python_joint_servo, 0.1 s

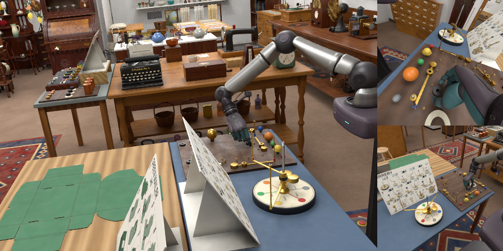R joints 44 70 34 68 -4 78 -102, 495 -132 28, -34 0 -94, 1 100 0, 23, tips 15 21 125, 15 74 126, 6 43 74, -10 40 66, -21 39 59. Torso joints 668. Base. Camera 773 1422 736, -1 -93 -36, -99 5 -9
arm.servo_j([0.766, 1.220, 0.596, 1.192, -0.077, 1.369, -1.781])
arm.gripper.move(0.023)
arm.move_thumb(0.015, 0.021, 0.125)
arm.move_index(0.015, 0.074, 0.126)
arm.move_middle(0.006, 0.043, 0.074)
arm.move_ring(-0.010, 0.040, 0.066)
arm.move_little(-0.021, 0.039, 0.059)
torso.move(0.668)
base.move(0.000, 0.000, 0.000)

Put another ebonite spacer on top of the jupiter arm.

arm.servo_j([0.766, 1.221, 0.595, 1.192, -0.078, 1.366, -1.782])
arm.gripper.move(0.021)
arm.move_thumb(0.015, 0.024, 0.125)
arm.move_index(0.015, 0.070, 0.125)
arm.move_middle(0.006, 0.043, 0.075)
arm.move_ring(-0.010, 0.040, 0.065)
